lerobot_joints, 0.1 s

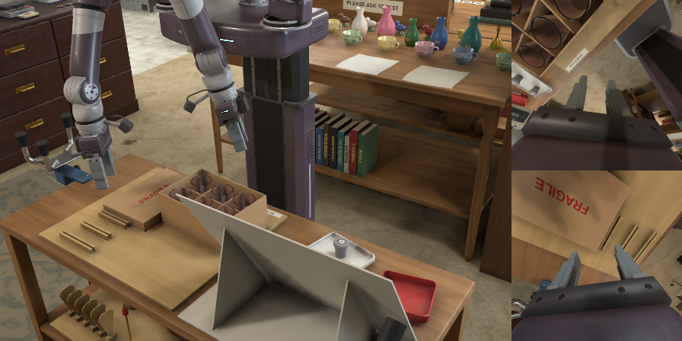R joints -14 64 24 67 14 24 54, 500 -55 113, 1 11 -99, 79 60 7, 64. L joints -15 48 23 127 50 -13 91, 251 176 164, -13 21 -97, -82 -57 -1, 36. Torso joints 883. Base. Camera 1219 1000 796, -68 -55 -49, -61 79 -5
{"right_j1.pos": -14.2, "right_j2.pos": 64.0, "right_j3.pos": 24.0, "right_j4.pos": 66.9, "right_j5.pos": 14.3, "right_j6.pos": 23.7, "right_j7.pos": 53.7, "right_grip.pos": 68, "left_j1.pos": -15.3, "left_j2.pos": 48.5, "left_j3.pos": 23.1, "left_j4.pos": 127.2, "left_j5.pos": 50.4, "left_j6.pos": -12.6, "left_j7.pos": 91.0, "left_grip.pos": 38, "t1.pos": 882.8, "forward.pos": 0.0, "left.pos": 0.0, "turn_left.pos": 0.0}

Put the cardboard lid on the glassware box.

{"right_j1.pos": -16.6, "right_j2.pos": 67.1, "right_j3.pos": 21.5, "right_j4.pos": 63.7, "right_j5.pos": 7.5, "right_j6.pos": 26.5, "right_j7.pos": 55.0, "right_grip.pos": 68, "left_j1.pos": -16.8, "left_j2.pos": 54.4, "left_j3.pos": 15.4, "left_j4.pos": 128.0, "left_j5.pos": 61.1, "left_j6.pos": -5.8, "left_j7.pos": 89.1, "left_grip.pos": 38, "t1.pos": 882.8, "forward.pos": 0.0, "left.pos": -0.1, "turn_left.pos": 0.0}
